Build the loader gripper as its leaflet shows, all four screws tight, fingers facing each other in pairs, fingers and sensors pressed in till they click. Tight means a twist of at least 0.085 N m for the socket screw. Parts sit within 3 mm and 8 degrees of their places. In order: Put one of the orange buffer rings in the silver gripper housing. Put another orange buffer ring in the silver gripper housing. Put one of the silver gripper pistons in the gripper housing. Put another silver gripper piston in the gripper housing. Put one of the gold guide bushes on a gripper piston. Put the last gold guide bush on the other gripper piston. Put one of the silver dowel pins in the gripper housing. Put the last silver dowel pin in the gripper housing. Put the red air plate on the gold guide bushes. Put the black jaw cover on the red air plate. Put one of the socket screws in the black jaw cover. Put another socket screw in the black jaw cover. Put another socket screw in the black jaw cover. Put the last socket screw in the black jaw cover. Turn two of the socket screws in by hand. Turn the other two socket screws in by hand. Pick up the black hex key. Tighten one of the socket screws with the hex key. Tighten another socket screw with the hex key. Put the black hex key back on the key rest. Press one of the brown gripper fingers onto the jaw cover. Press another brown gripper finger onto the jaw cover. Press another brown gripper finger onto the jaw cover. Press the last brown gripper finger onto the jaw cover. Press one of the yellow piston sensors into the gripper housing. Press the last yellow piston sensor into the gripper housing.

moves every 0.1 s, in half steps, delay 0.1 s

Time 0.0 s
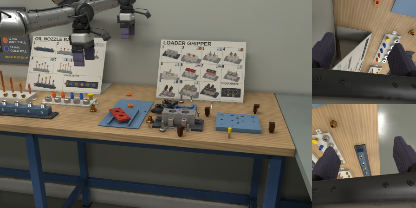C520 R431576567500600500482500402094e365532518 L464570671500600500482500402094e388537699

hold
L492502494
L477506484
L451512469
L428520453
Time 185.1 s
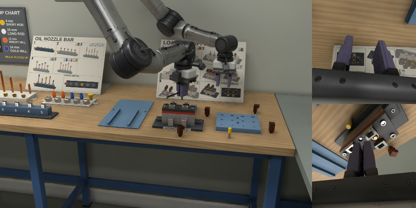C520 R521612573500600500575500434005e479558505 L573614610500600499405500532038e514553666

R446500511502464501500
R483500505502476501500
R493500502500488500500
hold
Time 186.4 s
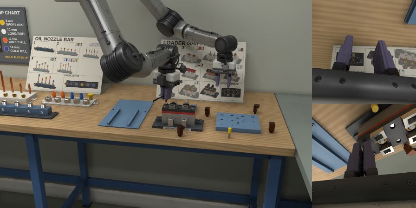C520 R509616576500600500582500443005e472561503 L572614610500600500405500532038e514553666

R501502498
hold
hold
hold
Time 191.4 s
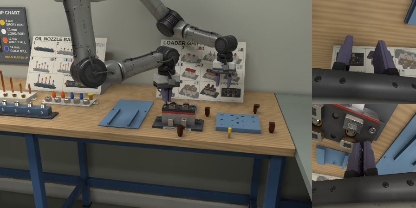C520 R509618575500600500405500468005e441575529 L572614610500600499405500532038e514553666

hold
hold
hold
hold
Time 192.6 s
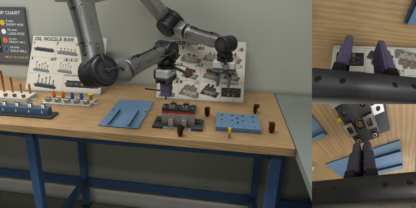C520 R508612572500600499468500405005e452571513 L572614610500600500405500532038e514553666

R495500478502408501500
R497500485500408500500
R499500492500414500500
R500500497500424500500
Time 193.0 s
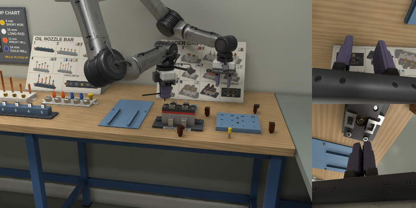C520 R507612568500600500537500407005e460565501 L572614610500600500405500532038e514553666

R500500500500448500500
R500500500500474500500
hold
hold
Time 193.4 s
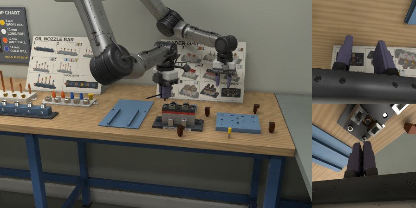C520 R507612568500600500565500424005e466561497 L572614610500600500405500532038e514553666

R500518500499522502500
R498532499499538502500
R497526500500528500500
R500510500
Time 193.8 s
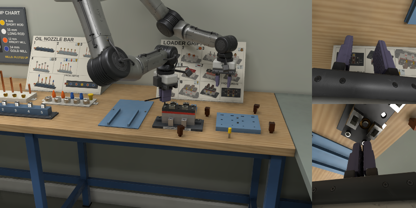C520 R507616568499600500552500414005e463563499 L572614610500600500405500532038e514553666

hold
hold
R500500500
hold
hold
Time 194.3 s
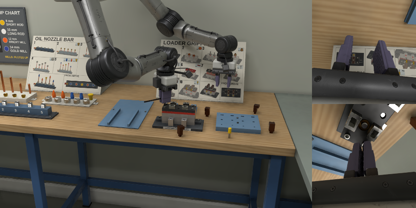C520 R507617567500600500550500413005e462563500 L572614610500600500405500532038e514553666

R500502500
R500504500
R500506500e504498498
R500508500500504500500e501500498
R498508499500524500500e489506507
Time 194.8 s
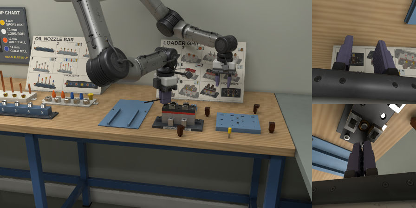C520 R507618567500600500550500413005e463563500 L572614610500600500405500532038e514553666

R497504500500544500500
R499502502500554500500
R499502502500556500500
R499502502502554501500
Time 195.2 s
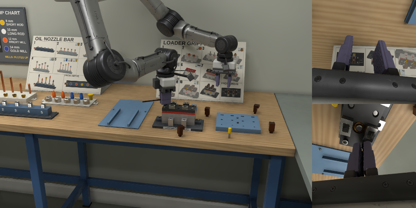C520 R507618567500600500524500403005e459565502 L572614610500600499405500532038e514553666

R499502502502554501500
R499502502500556500500
R499502502500556500500
R499502502500554500500
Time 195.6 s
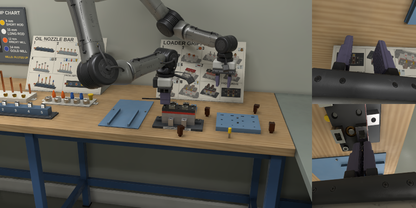C520 R507618567500600500483500402005e453569507 L572614609500600499405500532038e514553666

R499502502500550500500e478510521
R499502502502532501500
R499502502502512501500
hold
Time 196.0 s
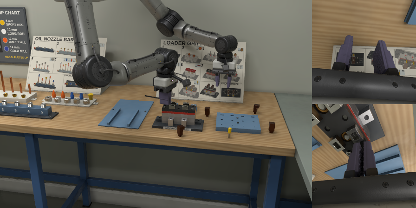C520 R507618567500600500451499413005e448571511 L572614610500600499405500532038e514553666

hold
R499502502500522500500
R499502502500546500500
R499502502500554500500
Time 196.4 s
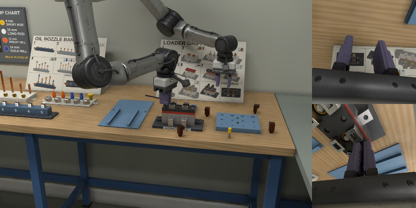C520 R507618567500600500444499417005e447571512 L572614609500600499405500532038e514553666

R499502502500556500500
R499502502501556498500
R499502502501556498500e476508530
R498502503500556500500
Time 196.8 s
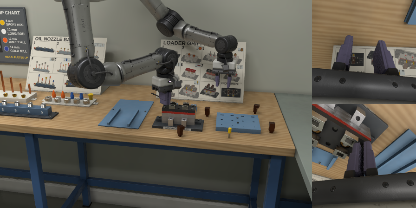C520 R507618567500600500415500447005e441574520 L572614610500600499405500532038e514553666

R499502504500554500500
R499502504500542500500
R499500502500496500500
hold
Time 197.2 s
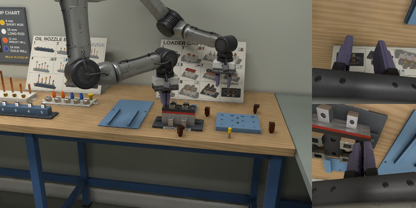C520 R507618567500600500402500480005e436575526 L572614609500600499405500532038e514553666

hold
hold
hold
R500502503502514501500
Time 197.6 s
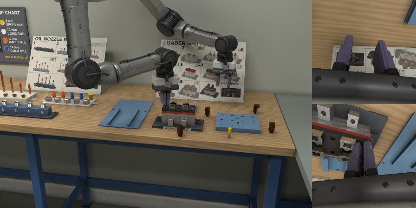C520 R507618567500600499404500473005e437575525 L572614610500600499405500532038e514553666

R500502503502528501500
R499502504500534500500
R500500500500498500500
hold
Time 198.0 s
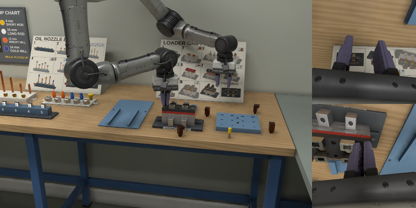C520 R507618567500600500401500488005e435575528 L572614609500600499405500532038e514553666

hold
hold
hold
R502484501 L489490491497492500488
R506468502506494499500 L475480483493482502500
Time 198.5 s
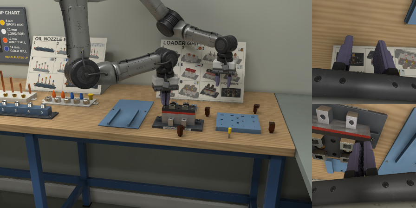C520 R507618567500600500402500481005e436575527 L572614610500600500405500532038e514553666

R528452500521470493500 L461468472485468506500
R554446497533446488500 L452458464478452508500
R572448496543428478500e553484433 L447454458474440513500
R575456498549422470500 L447454458474436517500
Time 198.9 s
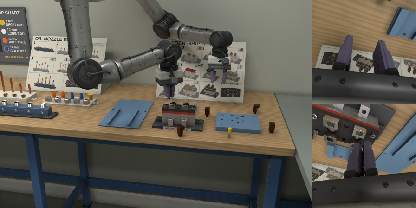C520 R513609567503599514408508461005e441574522 L564607604498599488400499508038e509557668

R577462497549422460500 L448454459473434522500
R578464498547426453500 L450456460472434526500
R575466496540438453500 L451458462474434530500
R569468493533450458500 L451458462476436534500
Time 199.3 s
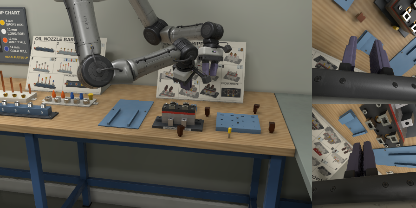C520 R530600567510585552452549428005e452569508 L553597595494594466410480462026e497564667

R553476494522468469500 L450456460475440539500
R537484496513484480500 L448454459473442540500
R516494500 L444454455477444543500e428526443
R504498501501498498500 L441460448480448545500
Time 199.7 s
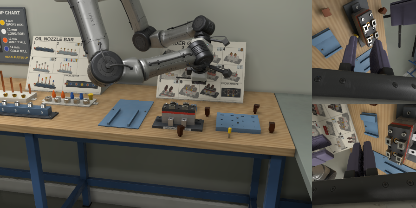C520 R542594565513571569486570430005e460566504 L542587587490583445446449433026e484571659

R500500500 L447480441483460538500
L460502441487474526500
L476516453493486515500
L490520471
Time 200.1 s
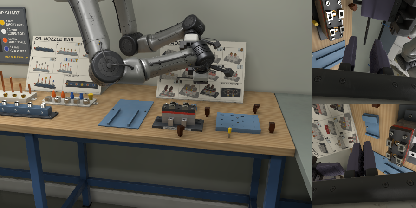C520 R543594566513571570487571431005e460566504 L531582575488571431485430430026e470574646

L499514489
hold
L500500500
hold
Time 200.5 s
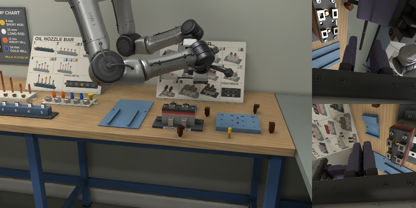C520 R542594566513571570487571431005e460566504 L530585571487571430488429430026e468574644

L500500497
L502508491500502500500
L504518485
L501524476499502502500
L497528472
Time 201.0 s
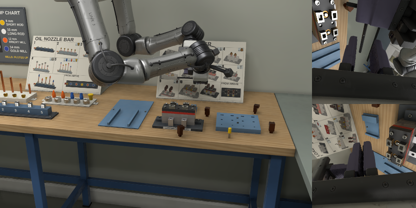C520 R542594566513571570487571431005e460566504 L530587569487571430487429431026e469574643

L497524478500502500500
L497514488
L499506494
hold
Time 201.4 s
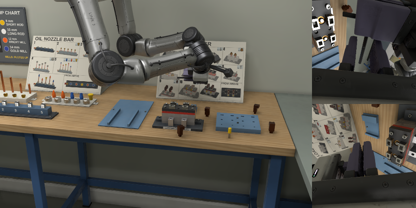C520 R542594566513571570487571431005e460566504 L529592564485570430486429431026e469574640

hold
L500498500500500500474
hold
hold
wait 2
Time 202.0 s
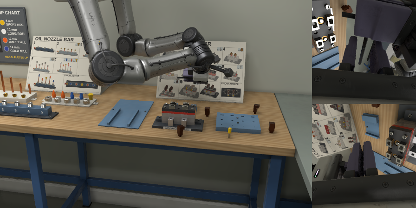C520 R542594566513571570487571431005e460566504 L529592564485570430487429431026e469574640

hold
hold
hold
hold
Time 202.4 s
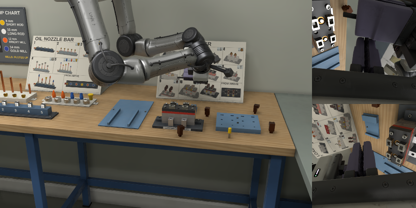C520 R542594565513571570487571431005e460566504 L529592564485570430487429431005e469574640

hold
R500500500500500500515
hold
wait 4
R499494494
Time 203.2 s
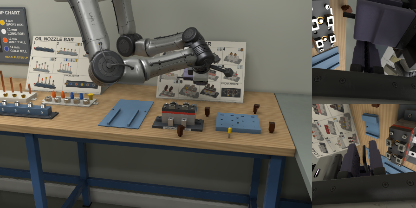C520 R542594565513571570487571431020e460566504 L529592564485570430486429431005e469574640

R498484483
R497478462492496497518
R497480436478488493500
R501500424462478490500
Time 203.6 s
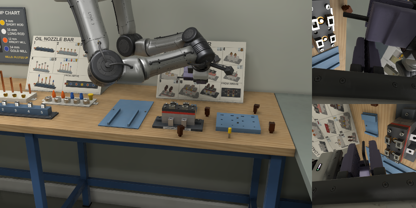C520 R542591561513572568488569429020e460565501 L529592564485570430487429431005e469574640

R507532429447468489500
R510556439439460490500 L501506508503500500500
R511564445437456493500 L501516518506500499500
R511562450441458497500 L498532534512500497500
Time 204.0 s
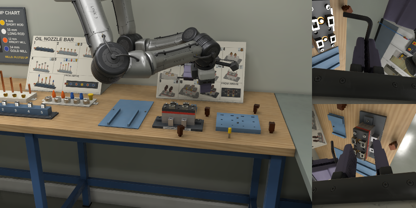C520 R543597546507592540512539409036e466558492 L529592564486571431486429430005e469574641

R509560459450462502500 L497550556525500494500
R507552472465472503500 L495568577539500493500
R503540487479484501500 L494582592551500490500
R499526494489492501500 L494586597558500487500
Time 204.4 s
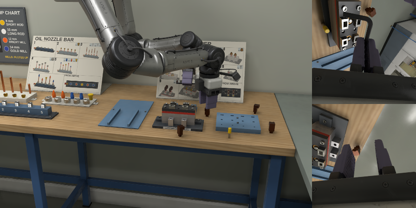C520 R545610537501600505538504408038e475554493 L529603576489583445484444419005e468574648

R498512499 L494586597558500487500
L496582589554500489500
L496578573543500491500
L497570552528500494500
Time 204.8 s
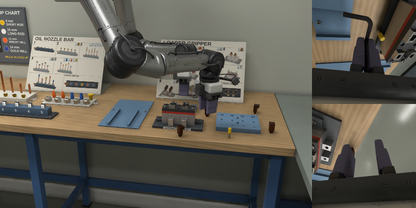C520 R545614536500600500542500409038e476555494 L528622597497599485481485403005e468574658

L499560527515500497500
L500546510508500499500
L500530500
L500516500
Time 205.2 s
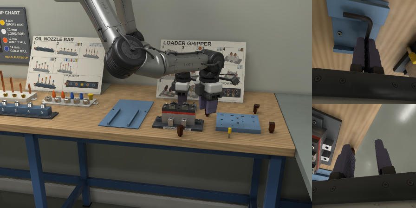C520 R545614536500600500542500409038e476555494 L527635604500600500480500402005e468574659

L500506500
hold
hold
L500502500498498499500
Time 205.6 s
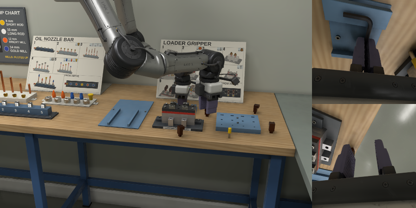C520 R545614536500600500542500409038e476555494 L527638604500600500480500402005e468574658

L502506501
hold
hold
L500500500500500500500
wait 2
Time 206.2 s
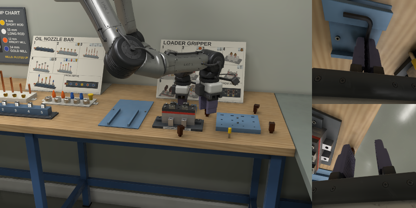C520 R545614536500600500542500409038e476555494 L527638604500600499481499402005e468574658

hold
L500500500500500500517
hold
hold
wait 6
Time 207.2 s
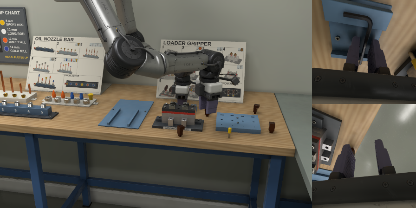C520 R545614536500600500542500409038e476555494 L527638604500600499481499402022e468574658

R486502502 L500488500501502498500
R468506505 L503474500501506498516
R437512509 L511464496500524500500
R409516512 L523458490500548500500
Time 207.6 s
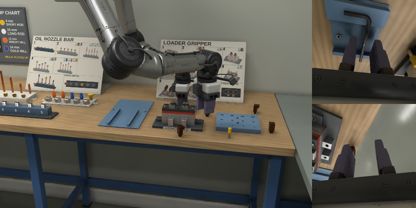C520 R542614537500600500542500409038e473555493 L528635604500600500479500402030e468574659

R400526513 L532460485500564500500
R409538512 L538468481500574500500
R443540508 L540476481500576500500
R476534504 L541480484500576500500
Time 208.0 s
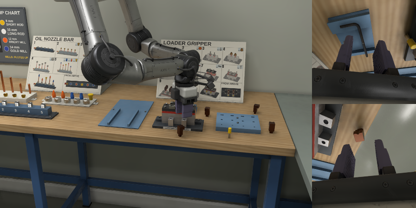C520 R522620539500600500542500409038e459559489 L534627601500600500438500421038e480571662

R494520501 L542480482500578500500
L540482481500578500500
L539484480500578500500
L542486479500576500500
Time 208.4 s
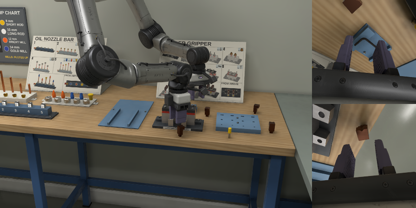C520 R518625540500600500542500409038e456560490 L543623597500600500405500469038e494566662

L546494480500568500500
L543502481500558500500
L530512485500542500500
L513520493500524500500
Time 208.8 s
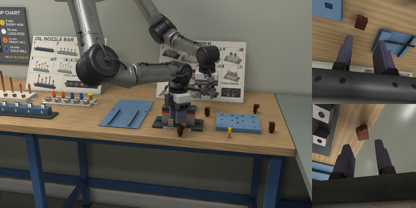C520 R518625540500600500542500409038e457560490 L552622593500600500402500521038e506560659

L503516500500510500500
L500506500
hold
hold
